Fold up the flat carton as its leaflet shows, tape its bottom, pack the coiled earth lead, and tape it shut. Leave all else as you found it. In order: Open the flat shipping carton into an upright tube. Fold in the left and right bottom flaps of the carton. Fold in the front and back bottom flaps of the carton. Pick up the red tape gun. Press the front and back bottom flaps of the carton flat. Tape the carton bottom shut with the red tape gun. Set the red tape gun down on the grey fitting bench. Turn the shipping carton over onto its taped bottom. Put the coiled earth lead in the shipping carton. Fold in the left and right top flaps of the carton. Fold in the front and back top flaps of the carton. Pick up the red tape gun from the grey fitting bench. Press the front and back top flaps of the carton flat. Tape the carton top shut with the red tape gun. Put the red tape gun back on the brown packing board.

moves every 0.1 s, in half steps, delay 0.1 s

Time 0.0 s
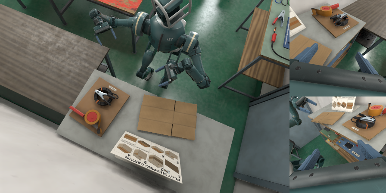C572 R438745434546541421413503451110e435781517 L529741357419556479484513598110e622768362

hold
R500496500 L500496500
R500488500e500488500 L500488500e500488500
R500476500e502474500 L500476500e502474500
R500464500e502464500 L500464500e502464500
R500454500e498456500 L500456500e498456498
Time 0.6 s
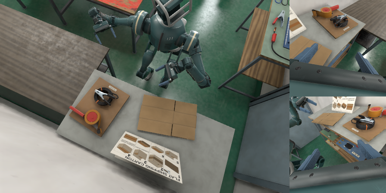C572 R438741434546541421413503451110e435778517 L529737357419556479484513598110e622765362

R500448500e494452500 L500448500e494452496
R500454500e496456500 L500454500e496456498
R500460500e500460500 L500458500e500460500
R500460500e502460500 L500460500e500460500
R500458500e500460500 L500458500e500458500
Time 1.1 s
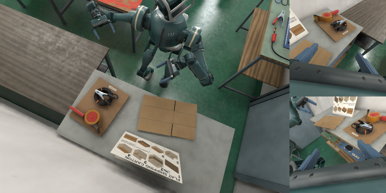C572 R438728434546542421413503451110e434766517 L529724357420556480484513598110e621753361

R500462500e500462500 L500462500e502462500
R500462500e500462500 L500462500e500462500
R500462500e502462500 L500464500e502462502
R500460500e502460500 L500460500e502460500
R500458500e500458500 L500458500e500458500
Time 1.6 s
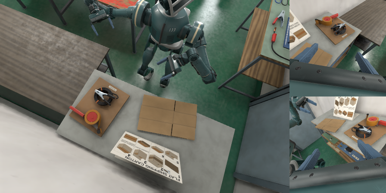C572 R438718434546541421413503451110e434755517 L529715357420556480484513598110e621742362

R500458500e500458500 L500458500e500458500
R500460500e500460500 L500458500e500458500
R500462500e500462500 L500460500e500460500
R500464500e502464500 L500464500e500464500
R500472500e506468500 L500472500e504470504
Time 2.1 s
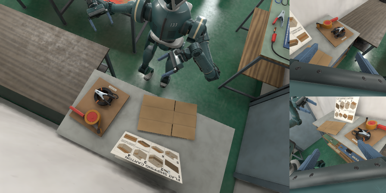C572 R438706434546542421413503451110e434744517 L529702357420556479484513598110e621730362

R500484500e506480502 L500484500e506480504
hold
hold
hold
hold
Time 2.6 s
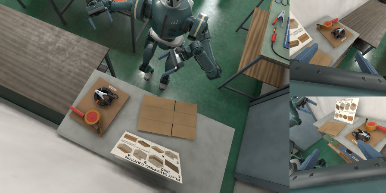C572 R438703434546542421413503451110e435740517 L529699357420556479484513598110e622726362

hold
B500501500
B501504501
B503508503
B505513505
B507518506
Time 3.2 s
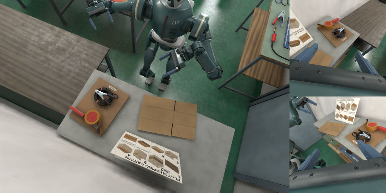C572 R440703432546541422413503450110e436740515 L532699356420556479483513598110e624726361

B508522507
B509525509
B511529510
B512531511
B512533512
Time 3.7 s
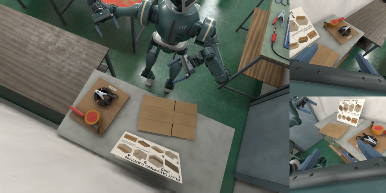C572 R450703420549541423415503448110e444740502 L544699346420556477481513597110e636726354

B513535512
B514537512
B514537513
B513537513
B513537513
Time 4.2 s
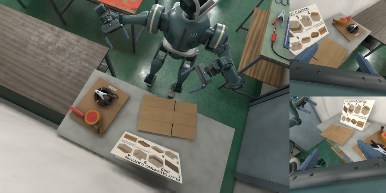C572 R469703398553542426418503443110e457740482 L566699329422556473476513596110e656726343

B513536512
B512533512
B511531511
B511528510
B510525508
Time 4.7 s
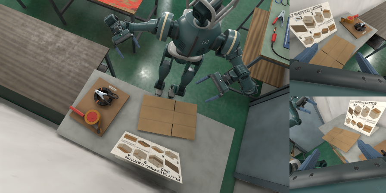C572 R485703382556542428420503440110e471740464 L585699318423556469472513595110e676726334

B508522507
B506518506
B505513505
B503508503
hold
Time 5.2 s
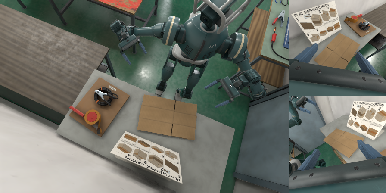C572 R496703372557542429422503438110e480740453 L597699310423556467469513594110e688726329

hold
hold
hold
hold
hold
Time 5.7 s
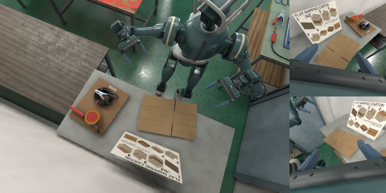C572 R496703371558542430422503438110e480740453 L598699310424556467469513594110e689726329

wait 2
R498502498
R496504494
R493506489500498498500e499506492
R491510485e499508486
R488516479498498498500e499508482
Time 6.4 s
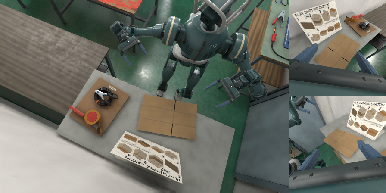C572 R495704370558541430422503437110e480740452 L598699310424556467469513594110e689726329

R488520475498496496500e500510480
R486522469498496496500e500512476
R487526465500496498500e498512472
R487532459500494498500e498512470
R490538453500494498500e499512466
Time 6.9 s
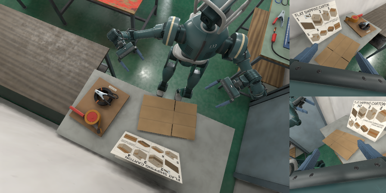C572 R492710363562539432425505435110e480743446 L598699310424556467469513594110e689726329

R494542449502492498500e499512462
R496546446502490500500e498510456
R501550440504490502500e498508454
R507554438504490504500e500506452
R513558437506488506500e500504450
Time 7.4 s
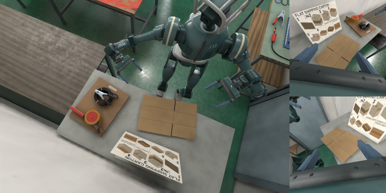C572 R491722348568540438431507428110e479746435 L598699310424556467469513594110e689726329

R517560435505486510500e498500446
R521562435505484512500e498496444
R525562438507484515500e500492444
R527562444509484517500e500488446
R526564448509482519500e500484446
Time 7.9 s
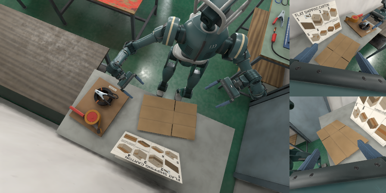C572 R496738331572550451441505419110e479745420 L598699310424556467469513594110e689726329

R522562452508482521500e500480446
R520560455508482525500e500478448
R515558463508482527500e500476452
R509554467508482527500e502472454
R502548472508482527500e503470456
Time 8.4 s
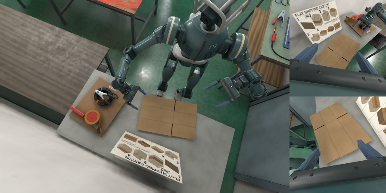C572 R502755318567568469457502410110e479740405 L598699310424556467469513594110e689726329

R496544478508484529500e503470460
R489538483508486529500e501470466
R483534485508486527500e503470468
R477528488506488525500e502472472
R477520492506490523500e502472478
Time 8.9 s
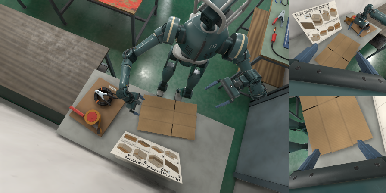C572 R501767312551585484471500404110e480732394 L598699310424556467469513594110e689726329

R476516494504490522500e502474480
R476512494504492520500e503478482
R476510496505494516500e503482484
R480506496503494512500e501482488
R486504499503496510500
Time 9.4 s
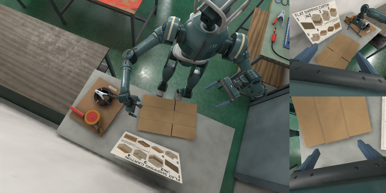C572 R494772310535593493480500402110e481725389 L598699310424556467469513594110e689726329

R490502499502498506500
hold
hold
L500504500500500500460
L504518494500504496460
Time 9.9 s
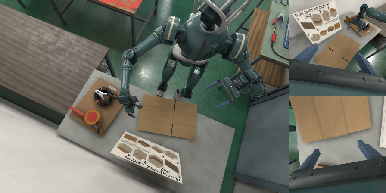C572 R492772310531595495482500402110e481724388 L598699310424556467469513594110e689726329

L509536489503506492460
L514562481505510486461
L518586475506514480500
L520598472506518478500
L522600472506518476500
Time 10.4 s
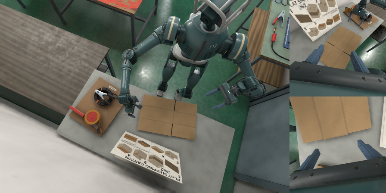C572 R492772310531595494482500402110e481724388 L601712306428564475478513597072e692730332

L524600472506518476500
L522600472508518477500
L522600470508516477500
L524600470506516476500
L524600472506518476500
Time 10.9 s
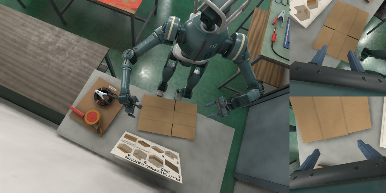C572 R492772310531595494482500402110e481724388 L606737298438578489495510599060e694735336

L524598470506518476500
L524596470506516476500
L522590472506516478500
L518568479503512484500
L513546485501508488500
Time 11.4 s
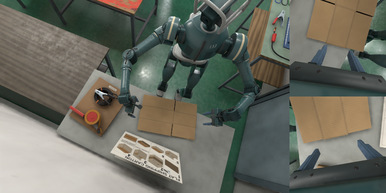C572 R492772310531595494482500402110e481724388 L613766290458591505515502599060e690739335

L507524493
L502506498500500498500
hold
hold
hold
hold
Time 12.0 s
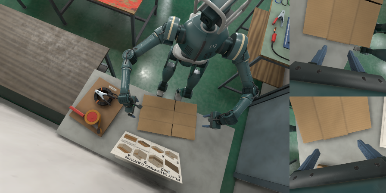C572 R492772310531595494482500402110e481724388 L615772288463593507518500598060e688739334

R502504500502500506460 L498506500500500496500
R502510500503500514460 L496514500499500492500
R504520500502500522460 L494524502497500486500
R504526502504500528460 L492530503496500480500
R504530502505500533500 L490534503496500476500
